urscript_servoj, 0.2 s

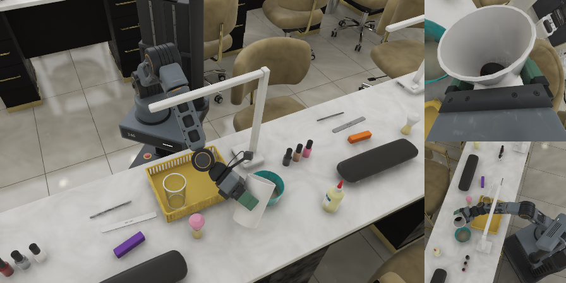R joints -47 36 91 111 30 6, 445 534 111, 21 90 -39, 73 12 68, 84. Torso joints 365. Camera 1021 594 973, -65 -21 -73, -33 94 2
servoj([-0.8129, 0.6312, 1.5950, 1.9356, 0.5213, 0.1076])
rq_move(28)
set_torso([0.365])

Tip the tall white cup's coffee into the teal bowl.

servoj([-0.8182, 0.6299, 1.5990, 1.9586, 0.5120, 0.0448])
rq_move(54)
